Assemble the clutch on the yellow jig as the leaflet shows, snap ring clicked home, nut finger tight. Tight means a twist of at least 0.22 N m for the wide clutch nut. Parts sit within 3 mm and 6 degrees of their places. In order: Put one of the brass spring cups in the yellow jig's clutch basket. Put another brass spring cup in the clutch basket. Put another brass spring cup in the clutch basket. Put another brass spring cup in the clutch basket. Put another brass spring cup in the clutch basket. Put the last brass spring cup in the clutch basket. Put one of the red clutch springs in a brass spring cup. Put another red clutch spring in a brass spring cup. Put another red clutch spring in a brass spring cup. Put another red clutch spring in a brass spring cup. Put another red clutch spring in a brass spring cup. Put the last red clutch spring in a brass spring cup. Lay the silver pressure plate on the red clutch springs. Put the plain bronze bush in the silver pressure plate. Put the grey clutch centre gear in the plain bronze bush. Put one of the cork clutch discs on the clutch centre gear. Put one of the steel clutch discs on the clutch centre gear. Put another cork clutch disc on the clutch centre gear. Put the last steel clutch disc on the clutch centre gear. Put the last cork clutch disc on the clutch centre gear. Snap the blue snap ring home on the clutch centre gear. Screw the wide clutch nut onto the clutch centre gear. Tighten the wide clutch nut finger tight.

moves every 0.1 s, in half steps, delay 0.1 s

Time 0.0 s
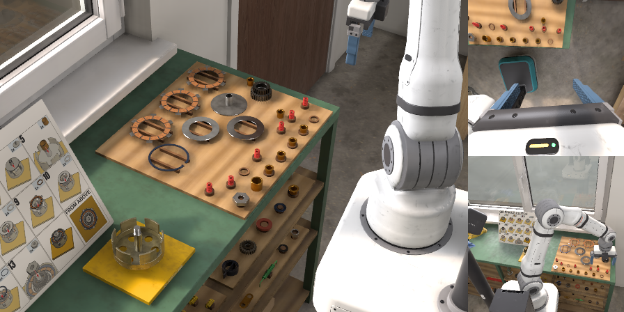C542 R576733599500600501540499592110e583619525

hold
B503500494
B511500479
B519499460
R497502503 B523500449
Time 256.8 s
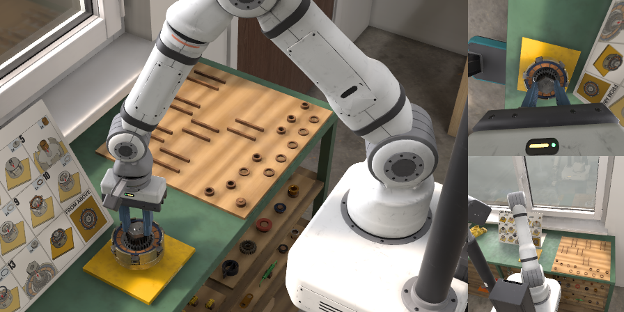C542 R463775501499600500405499532031e512637498

R500500500500610500500
R500500500500610500500
R500500500500610500500
R500500500500610500500
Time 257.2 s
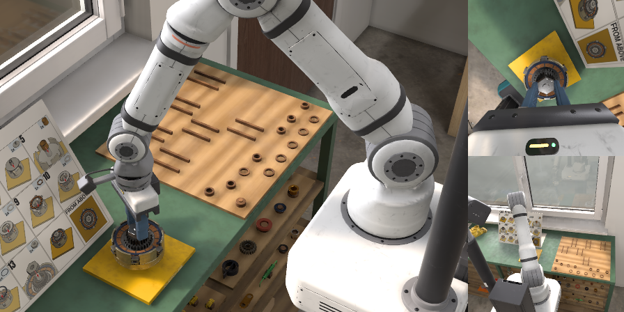C542 R463775501499600500458500591031e512637498

R498500499500608500500
R498500499500608500500
R498500499500610500500
R498500499500610500500
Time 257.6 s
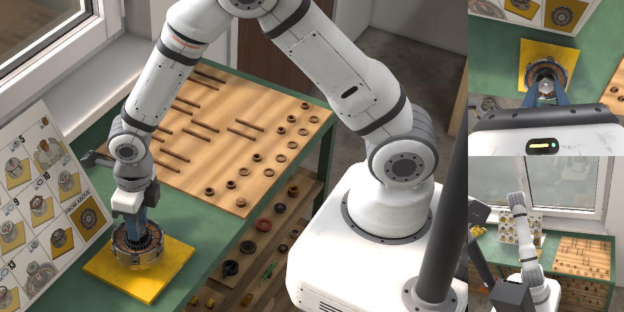C542 R463775501499600500526500597031e512637498

R498500499500610500500
R498500499500610500500
R500500500500610500500
R500500500500610500500
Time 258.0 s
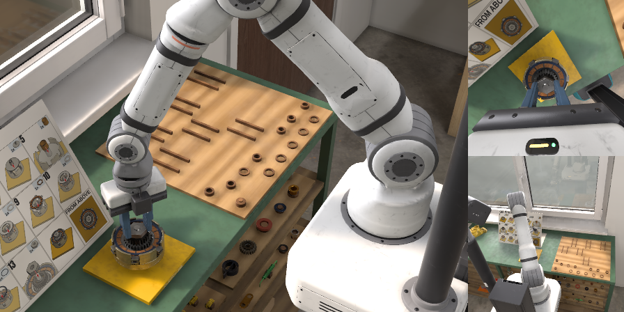C542 R463775501499600500592501538031e512637498

R500500500500610500500
R500500500500610500500
R500500500500608500500
R500500500500608500500
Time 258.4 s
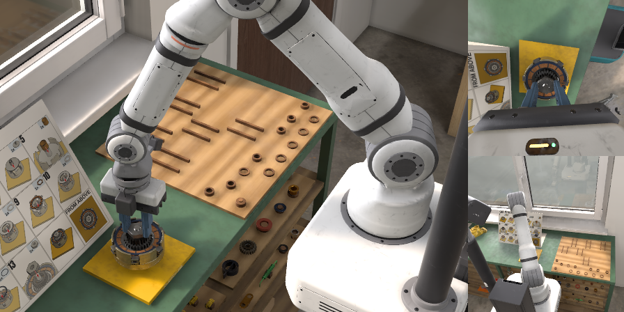C542 R463775501499600500595501469031e512638498

R500500500500610500500
R500500500500610500500
R500500500500594500500
R500500500500552500500
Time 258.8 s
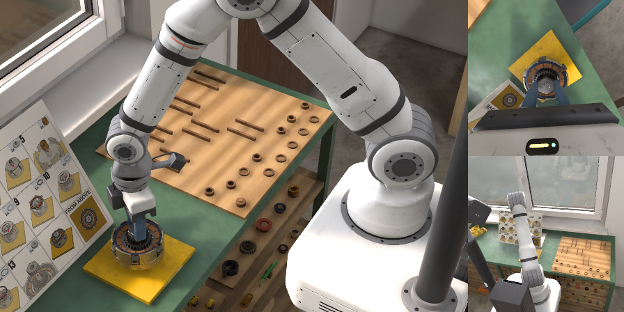C542 R462775501499600500536500407031e512638498

hold
hold
R500500500500500500514
R500500500500500500512
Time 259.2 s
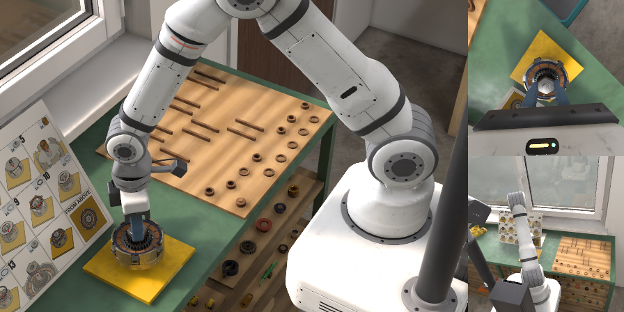C542 R462775501499600500522500402031e511638498

hold
hold
R500500500500496500500
R500500500500464500500
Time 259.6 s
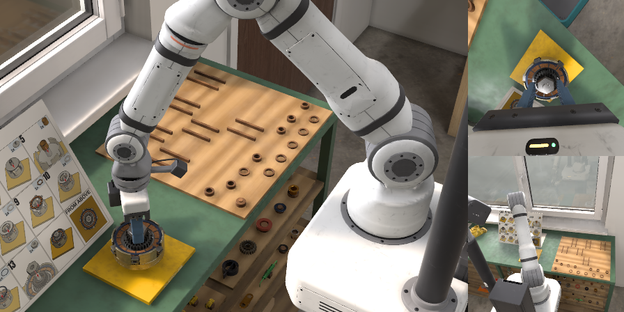C542 R462775501499600500522500403043e511638498

R500500500500420500500
R501500498500396500500
R501500498500390500500
R503498500500388500500
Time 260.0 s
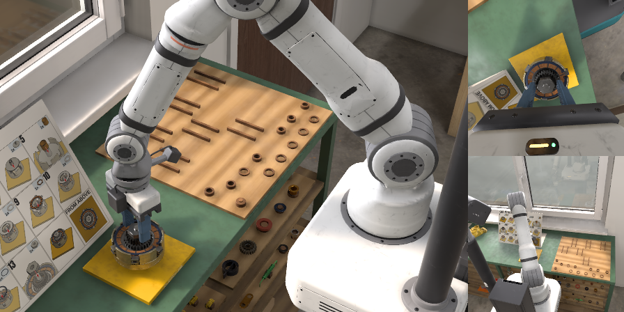C542 R462775501499600500572501431043e511638498

R502498501500388500500
R500500500500390500500
R500500500500390500500
R500500500500390500500
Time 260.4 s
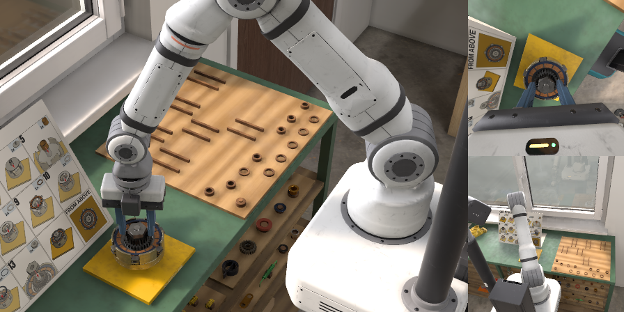C542 R463775501499600500600501506043e512638498

R502498501500390500500
R502500501500388500500
R502500501500388500500
R500500500501390498500
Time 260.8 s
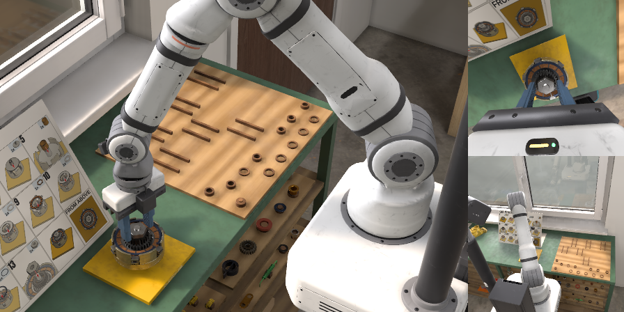C542 R463775501499600500564501577043e512637498

R500498500501390498500
R500500500500390500500
R502500501500390500500
R500500500500388500500
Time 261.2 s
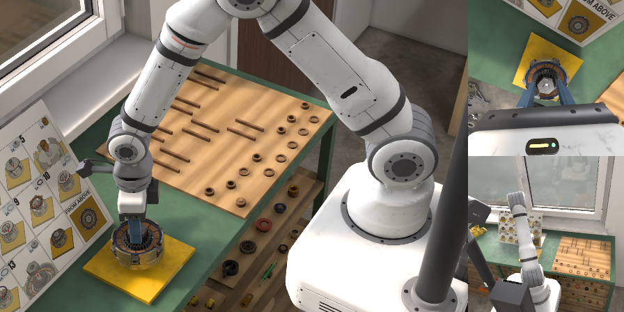C542 R463775501499600500488500599043e512638498

R500500500500388500500
R499500502500390500500
R499498502500390500500
R500498500500388500500
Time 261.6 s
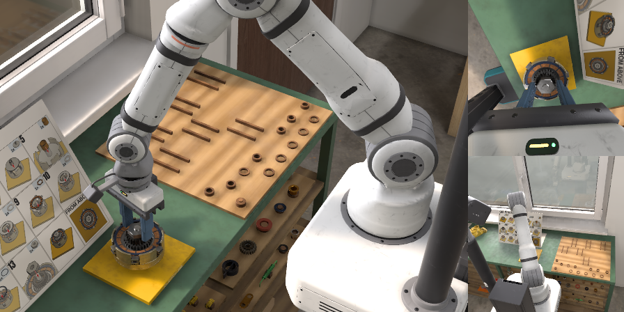C542 R463775501499600500420499559043e512638498

R500500500500388500500
R500500500500390500500
R498500499500392500500
R498500499500406500500
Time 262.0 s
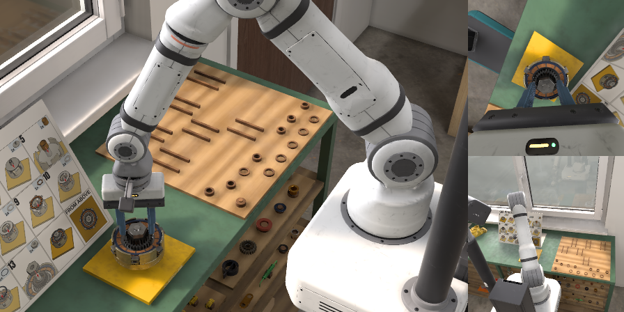C542 R463775501499600500400499492043e512638498

R500500500500426500500
R500500500500448500500
R500500500500464500500
R500500500500478500500
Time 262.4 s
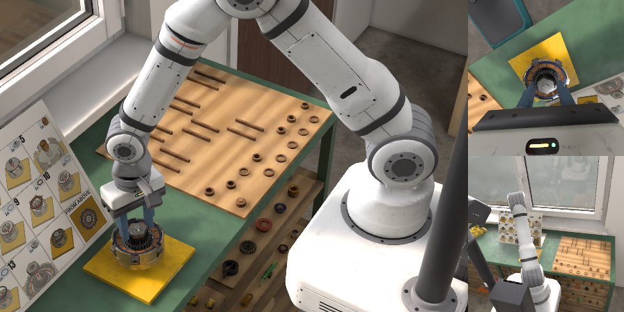C542 R462775501499600500422499437043e511638498

hold
hold
R500498500500502500480
hold
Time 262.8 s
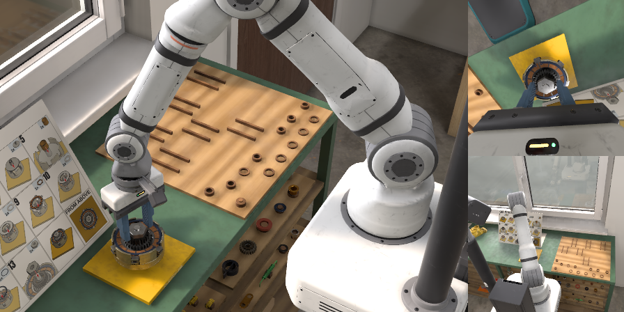C542 R462775501499600500427500432043e511638498

hold
hold
R501500498
hold
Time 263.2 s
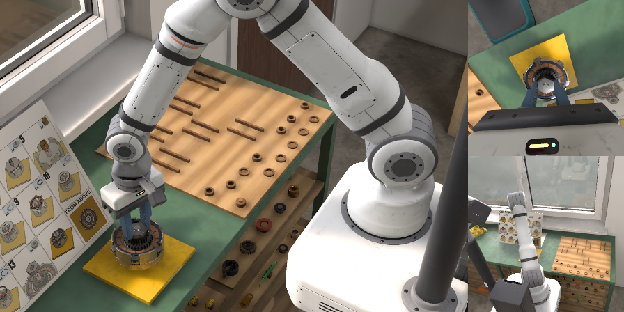C542 R462775501500600500426500432031e511638498

R501500498499502502500
R501500498499532502500
R501500498500572500500
R501500498500596500500
R501500498500600500500
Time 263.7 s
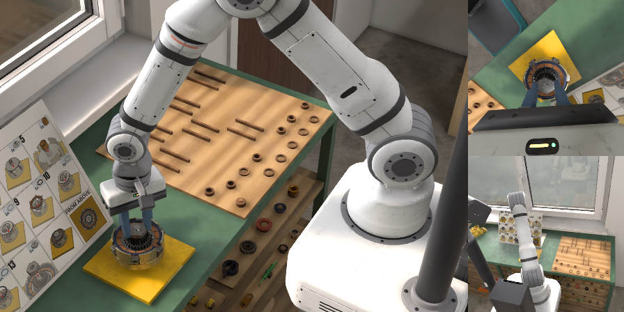C542 R463775501499600500408499461031e512638498

R501500498500600500500
R501500498500602500500
R501500498500602500500
R500500497500602500500
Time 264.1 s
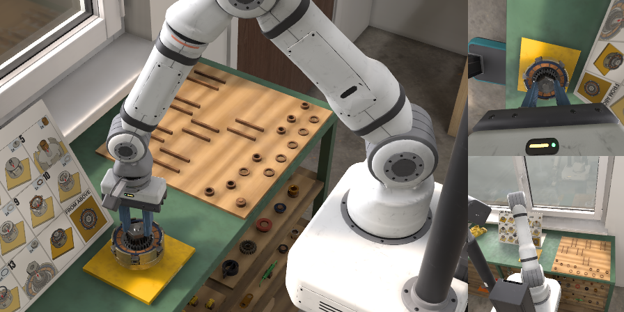C542 R463775501499600500406499533031e512638498

R500500497500600500500
R500500497500600500500
R498500499500602500500
R498500499500602500500
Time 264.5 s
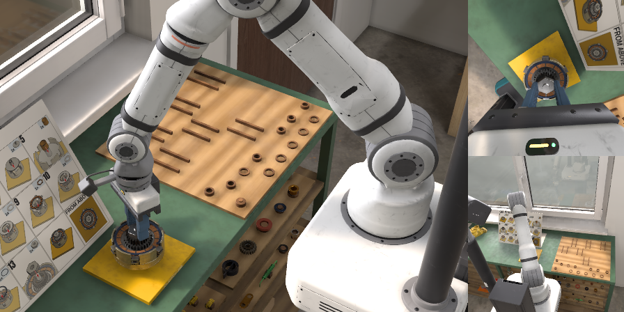C542 R463775501499600500452500588031e512638498

R498500499500600500500
R498500499500600500500
R498500499500600500500
R498500499500600500500
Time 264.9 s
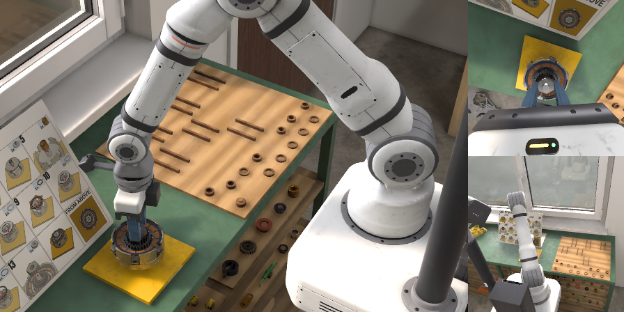C542 R463775501499600500524500597031e512638498

R498500499500600500500
R497500500500600500500
R497500500500600500500
R499500502500600500500
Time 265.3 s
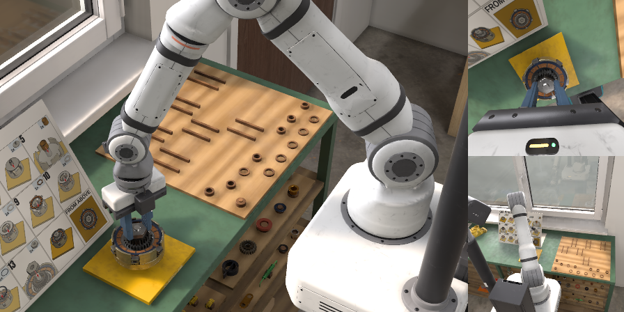C542 R463775501499600500583501556031e512638498

R499500502500578500500
R499500502500550500500
R499500502500534500500
R499500502500530500500
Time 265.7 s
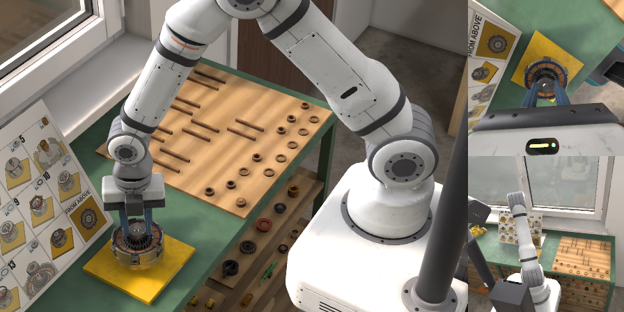C542 R463775501499600500600501509031e512638498

R499500502500530500500
R499500502500530500500
R499500502500530500500
R499500502500530500500
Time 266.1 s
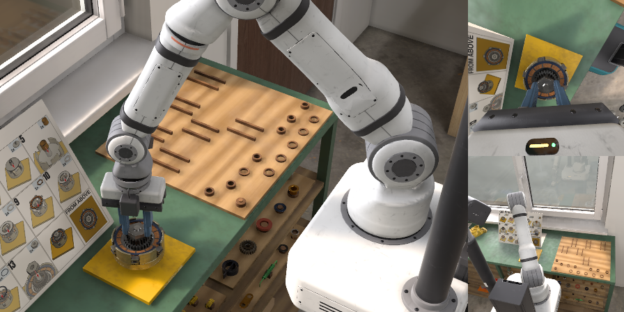C542 R463775501499600500599501489031e512638498

R499500502500530500500
R499500502500532500500
R499500502500532500500
R499500502500530500500
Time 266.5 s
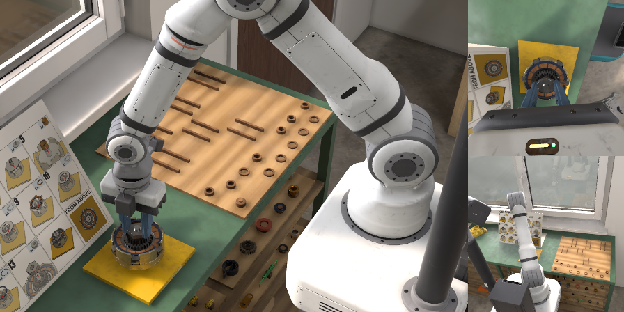C542 R463775501499600500594501467031e511638498

R500500500500530500500
R500500500500530500500
R500500500500532500500
R500500500500532500500
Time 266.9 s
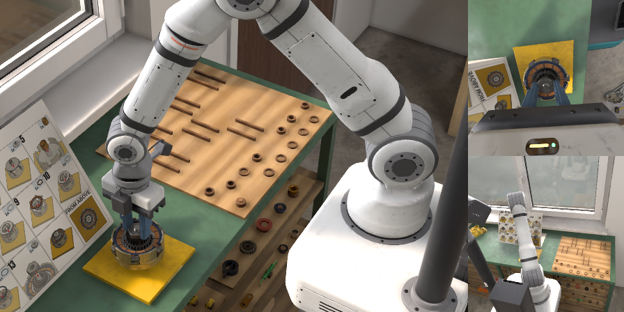C542 R463775501499600500583501445031e511638498

R502500501500532500500
R502500501500530500500
R502500501500522500500
hold
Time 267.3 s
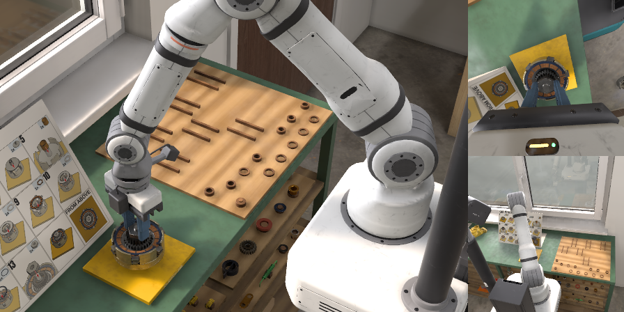C542 R462775501499600500570501428031e511638498

hold
R500500500500508500500
R500500500500514500500
R500500500500518500500
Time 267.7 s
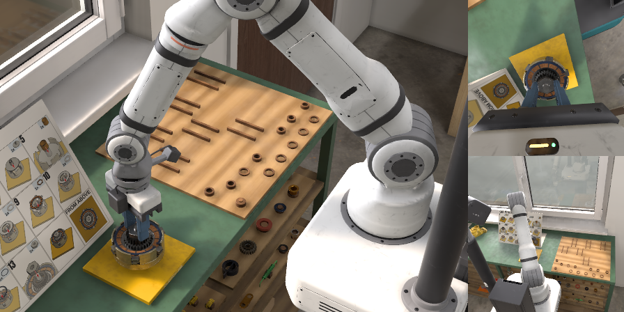C542 R462775501499600500567501425031e511638498

R500500500500518500500
hold
hold
hold
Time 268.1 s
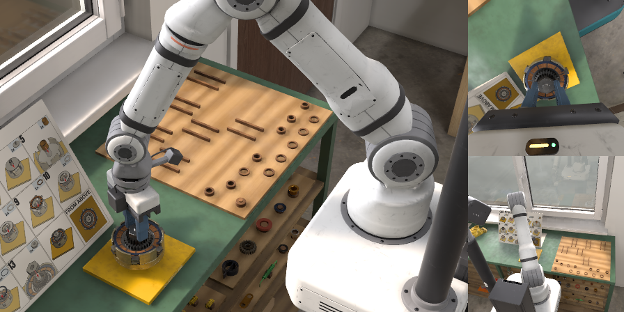C542 R462775501499600500560501420031e511638498

R500500500500504500519
hold
hold
hold
hold
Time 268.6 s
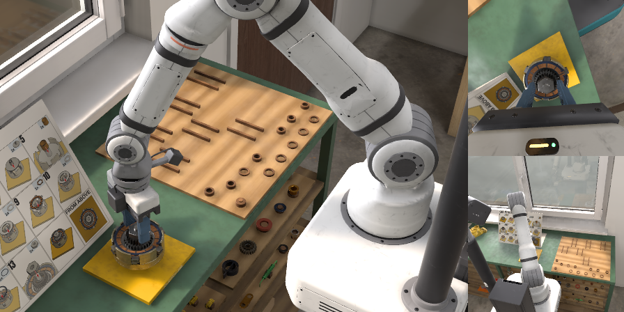C542 R462775501499600500559501420049e511638498

hold
R500488500
R500470500
R507444497500500500520
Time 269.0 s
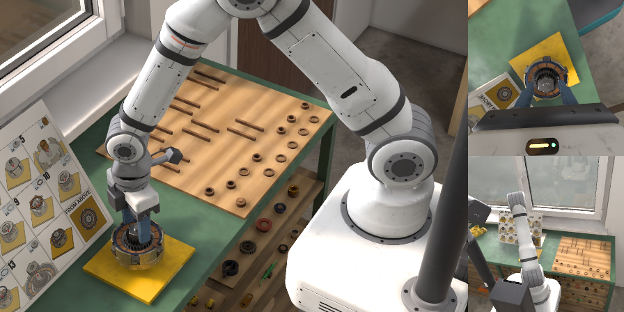C542 R462774501499600500559501419050e512637498

R516422491
R529416483
R540428477
R538448477
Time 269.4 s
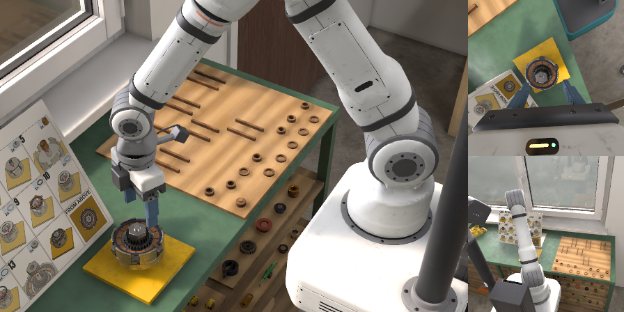C542 R467758499499600500559501419070e523629496

R527466482
R517482490
hold
R501498498
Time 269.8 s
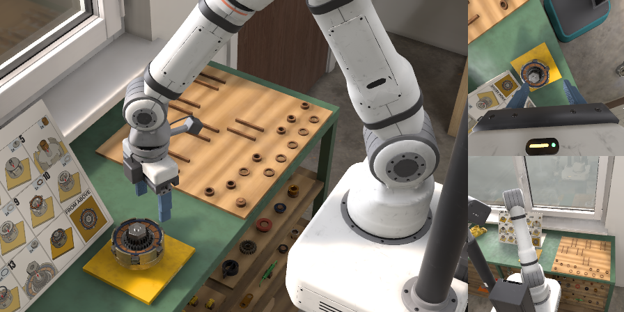C542 R472752495499600500559501419070e533623495

hold
hold
hold
hold
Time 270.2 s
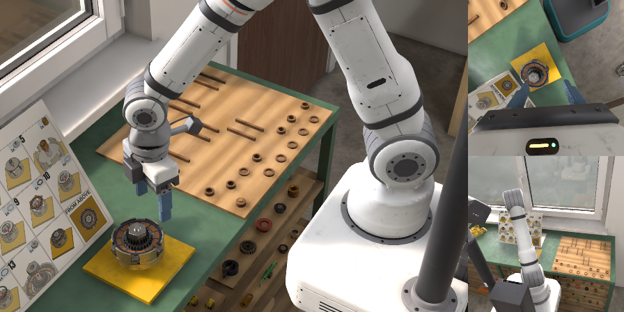C542 R472752495499600500559501419070e533623494

hold
hold
hold
hold
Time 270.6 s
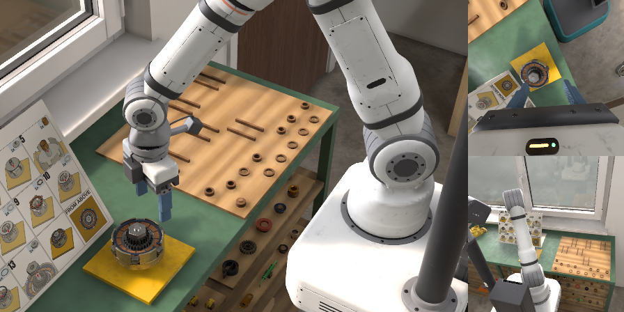C542 R472752495499600500559501419070e533623494

done
